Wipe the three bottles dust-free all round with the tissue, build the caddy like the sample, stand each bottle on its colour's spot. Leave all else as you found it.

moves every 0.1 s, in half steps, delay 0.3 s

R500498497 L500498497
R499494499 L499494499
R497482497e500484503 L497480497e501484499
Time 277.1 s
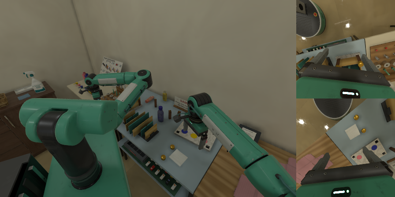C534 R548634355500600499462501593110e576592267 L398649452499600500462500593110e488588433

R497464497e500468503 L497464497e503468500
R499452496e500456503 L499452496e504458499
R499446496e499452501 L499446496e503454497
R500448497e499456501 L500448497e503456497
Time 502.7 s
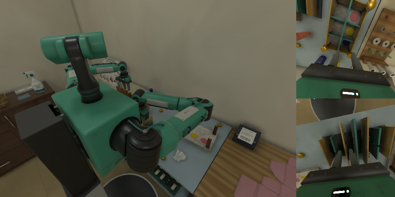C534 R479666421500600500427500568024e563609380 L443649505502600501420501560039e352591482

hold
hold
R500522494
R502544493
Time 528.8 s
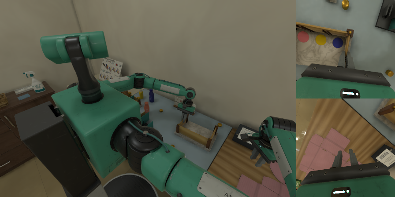C534 R614648333499600499496501600024e573590249 L553674424481595475420500560005e475605464

R490496504500504500500 L497490500
R461500526500518500500 L496458501
R428506550501532499500 L489428508
R413508562500538497500 L464436529
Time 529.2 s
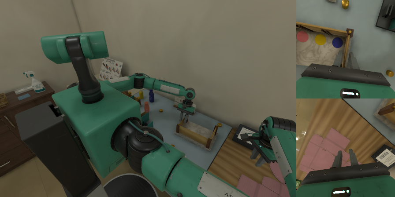C534 R613648333499600499497501600024e573590249 L553675424481595475420500560024e475606464

R411508564500540500500 L440460550e451480550
R411506564501540501500 L427478565e434484558
R413508562500540500500e532506550 L423482570e426484558
R414508561500538500500 L421484568
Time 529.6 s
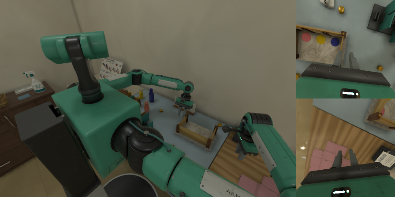C534 R599650343500600499520501598024e575591252 L548663429481595475420500560024e471600468

R414506561501540501500 L421484568
R413508559501540501500 L420484569
R414508561500540500500 L420484569
R413508562500540500500 L421486571e420488533
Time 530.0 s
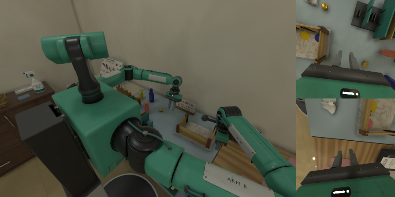C534 R580652357500600499548500588024e582592262 L531659444481595475420500560024e454597482

R413508562501540501500 L421486571e422482528
R414508561501540501500e524518602 L420484569
R414508561500540500500e521514611 L421484568
R413508562500540500500 L421484571
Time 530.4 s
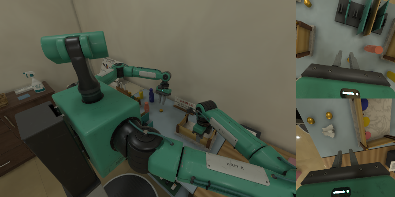C534 R561654371500600499572500569024e589596280 L514656460481595475420500560024e435595490

R413510562500540500500 L420486569
R414508561501540501500 L420484569
R416508559501540501500 L421484568
R416508559500540500500 L423484567
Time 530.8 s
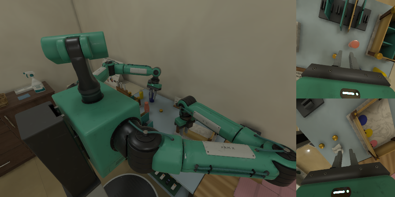C534 R542656384500600499590500544024e593600303 L497653475481595474420500560024e417592495

R414508561500540500500e473518618 L424484568e436488498
R414510561501540501500 L423484570e441488496
R416508559503538500500 L423484567e442492495
R417508558501538499500 L423484567e445494492
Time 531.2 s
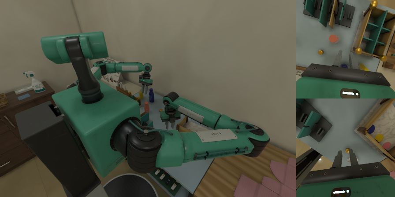C534 R523658398500600499599500515024e591606330 L480650491481595474420500560024e399591496

R417508558500540500500 L423484567e449496491
R416510559501540501500 L425484567e458496491
R417508561501540501500 L427486565e465498492
R418508560501540501500 L437500556e473498493
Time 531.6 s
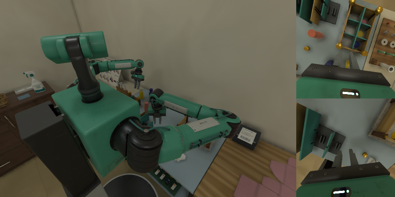C534 R505661412501600499599499486024e581610355 L462647507481595474420501560024e385589495

R417510558500538500500 L451514542
R417510558501538499500 L476510521
R421508557503538500500 L493502504
R436510543501530501500
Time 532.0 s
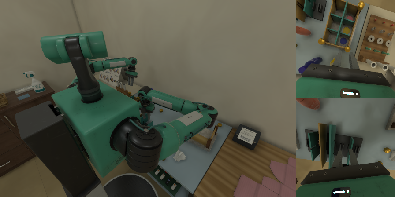C534 R486663426500600499590500456024e567614374 L447647520481595474420501560024e375588492

R454510530501522501500
R477508514503512500500
R494506503
hold
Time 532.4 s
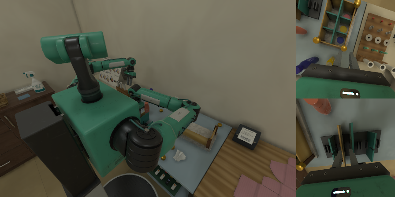C534 R470665437500600499576499435024e551618388 L445648522481595475420500560024e374589492

hold
hold
hold
hold
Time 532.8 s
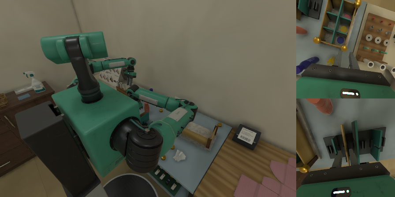C534 R468667439500600500574500432024e548619390 L445648522481595475420500560024e374589492

R501500496 L501498496
R503500494 L503498494
hold
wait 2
R500522497
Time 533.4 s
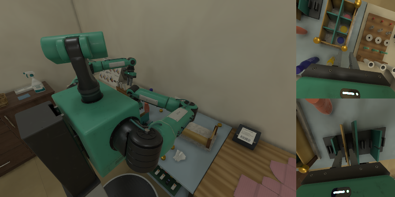C534 R469667438500600500574500433024e548619389 L446648522481595475420500560024e374589492

R500542494500502500500
R500538494
R500524497
R500512497
R500504497
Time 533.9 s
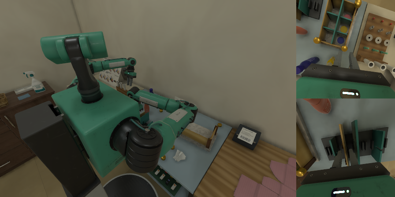C534 R468672438500600500573500432024e548621389 L446648522481595475420500560024e374589492

R500500497
R500498497499500501476
hold
hold
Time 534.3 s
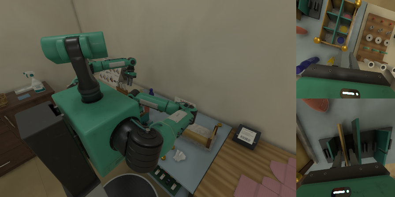C534 R468675438500600500573500432024e548623388 L446648522481595475420500560024e374589492

hold
hold
hold
R500458497
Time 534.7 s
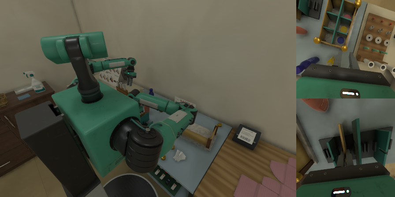C534 R468675438499600499573500432005e548623388 L446648522481595475420500560024e374589492

R500416497
R500398497
R503402497e507436516
R520418495500492500500e525424503
R544440491500480500500
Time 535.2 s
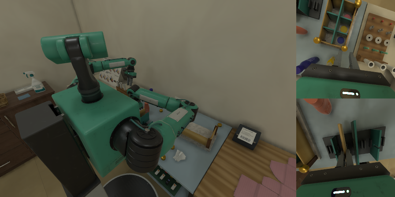C534 R469664438500600500573500432005e548619389 L446648522481595475420500560024e374589492

R575468486500468500500
R598488483500460500500
R608498482500456500500
R608498482501454499500
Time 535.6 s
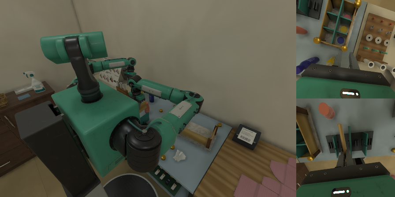C534 R475649437500600500580500440005e553605390 L446648522481595475420500560024e374589492

R606498483501454499500
R605498485500454500500
R606498483500456500500
R608498482500456500500
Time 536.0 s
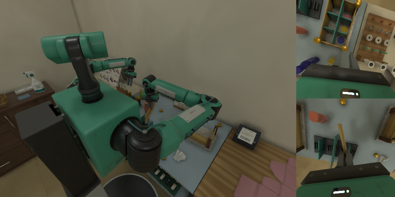C534 R499648434500600500595500470005e569603376 L446648522481595475420500560024e374589492

R608498482501454499500
R606498483501454499500
R606498483500454500500
R606498483500454500500
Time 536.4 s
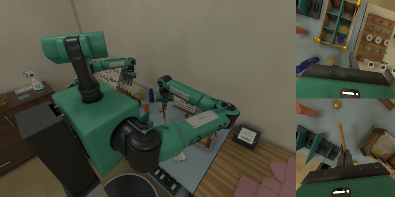C534 R523648431499600500600501504005e580601360 L446648522481595475420500560024e374589492

R606498483501454499500
R606498483500454497500
R608498482500454497500
R606498483500454500500
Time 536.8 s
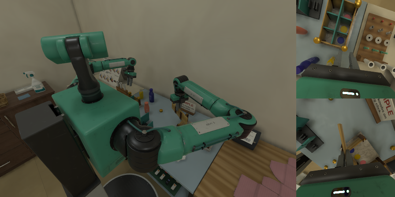C534 R546648428499600500592501538005e587599345 L446648522481595475420500560024e374589492

R599498485500458500500
R587500486501462499500
R558508488501474499500
R530514493499486499500
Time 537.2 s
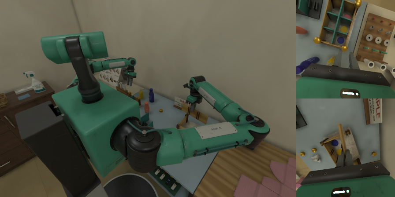C534 R570648425499600500574501567005e591598334 L446648522481595475420500560024e374589492

R510516496
R501514499
hold
R500502497
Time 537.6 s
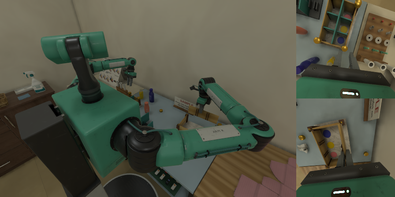C534 R581651423500600499561501579005e592598330 L446648522481595475420500560024e374589492

hold
hold
hold
R496508499503500500500
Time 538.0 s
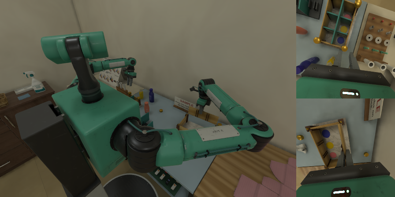C534 R581653423500600499562501579005e592599330 L446648522481595475420500560024e374589492

R496518499
R497520497501500499500
R499518499
R499518499
R500516497
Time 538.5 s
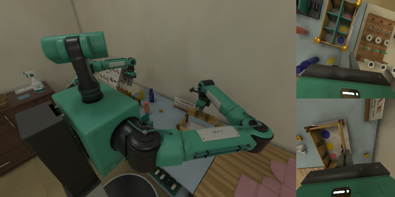C534 R581655423500600500561500579005e591600330 L446648522481595475420500560024e374589492

R500508497
hold
R500498497
hold
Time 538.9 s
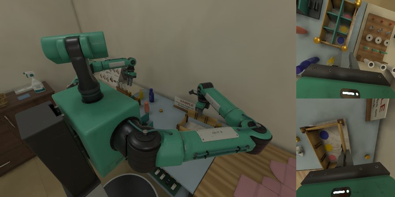C534 R581659424500600500561500579005e591602330 L446648522481595475420500560024e374589492

R500506497
R500540497
R500572497
R500568497
R499544499
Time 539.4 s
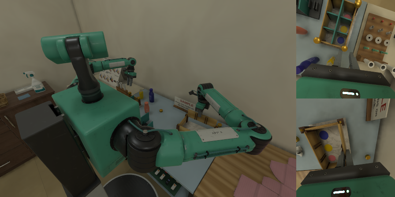C534 R581660424500600500562499579005e591603330 L446648522481595475420500560024e374589492

R499520499
hold
hold
hold
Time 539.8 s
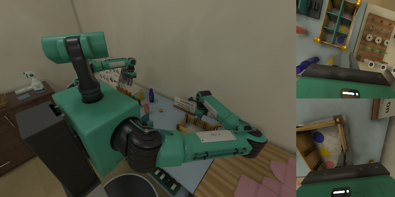C534 R581674424500600500561500579005e590609330 L446648522481595475420500560024e374589492

R501502496500500500519
hold
R500502497
hold
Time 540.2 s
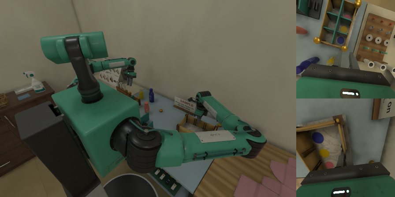C534 R581674424500600500561499579005e590609330 L446648522481595475420500560024e374589492

R497492497
R494462497500498500500
R483436500500494500500e504468507
R448450506500482500500
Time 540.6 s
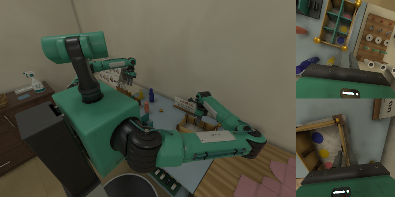C534 R581674424501600500561499579024e590609330 L446648522481595475420500560024e374589492

R414480511500470500500
R397496514500464500500
R395498515500464500500
R394500514499464501500
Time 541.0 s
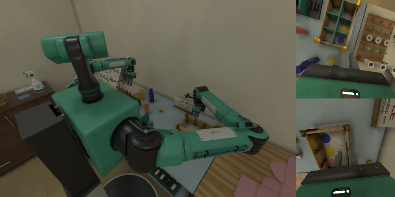C534 R573665425501600500553499585024e591604332 L446648522481595475420500560024e374588492

R394498514499464501500
R395498515500462500500
R397498514501462501500
R395498512501464501500
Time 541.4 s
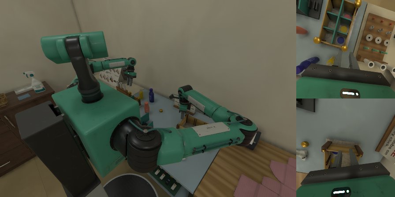C534 R549665428500600500528500596024e588605341 L446648522481595475420500560024e374589492

R394500514500464500500
R395500515500464500500
R397498514500464500500
R397498514500464500500
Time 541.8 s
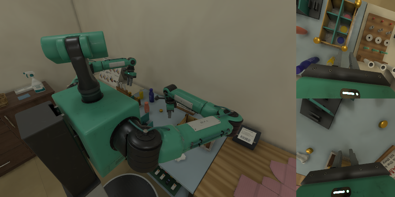C534 R526665432500600501500499600024e582607354 L446648522481595475420500560024e374589492

R397498514501464501500
R395498515501464501500
R395498515500462500500
R397498514500462500500
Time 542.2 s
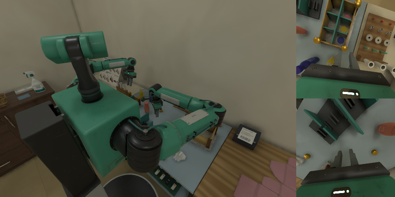C534 R503665436500600500472500596024e573608370 L446648522481595475420500560024e374588492

R397498514500464500500
R395498512501464501500
R401498513501466501500
R423506510500474500500
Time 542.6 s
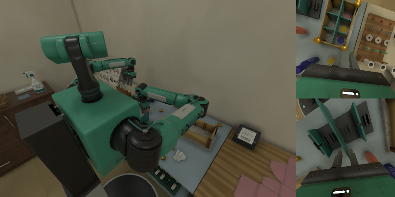C534 R480665439500600500446500584024e559608384 L446648522481595475420500560024e374588492

R450514506500482500500
R477512500
R494506497
hold
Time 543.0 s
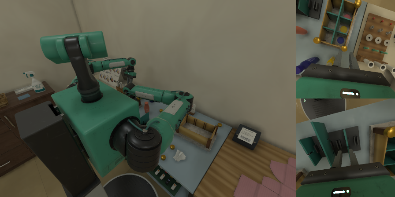C534 R460666442500600500428500570024e543608396 L446648522481595475420500560024e374588492

R501500499
hold
hold
R500524497
R500546497
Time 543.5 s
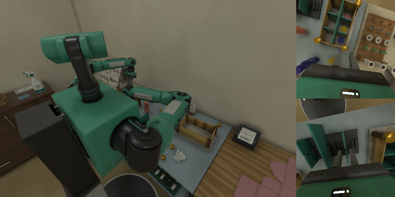C534 R459668443500600500427500568024e541609397 L446648522481595475420500560024e374588492

R501542499
R501526499
R501512496
R500504497
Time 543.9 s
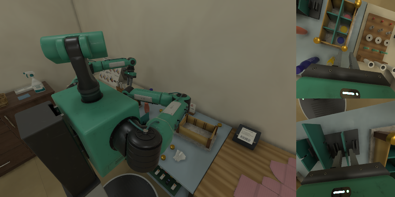C534 R459673443500600500427500568024e540611396 L446648522481595475420500560024e374588492

R500500497
hold
R500498497500500500476
hold
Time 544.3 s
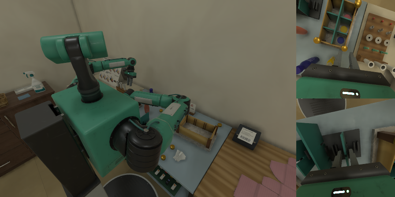C534 R459677443500600500427500568024e540613396 L446648522481595475420500560024e374588492

hold
hold
hold
hold
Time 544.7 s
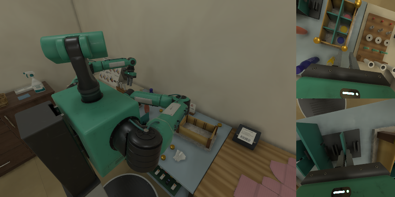C534 R459677443500600500427500568005e540613396 L446648522481595475420500560024e374588492

R500458497
R500418497
R500402497
R503406494
R523424489
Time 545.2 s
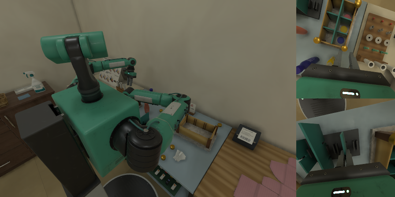C534 R459671443500600500427500568005e540611396 L446648522481595475420500560024e374588492

R547448485500498500500
R574472476e563494461
R594490470500498500500
R602498470500498500500
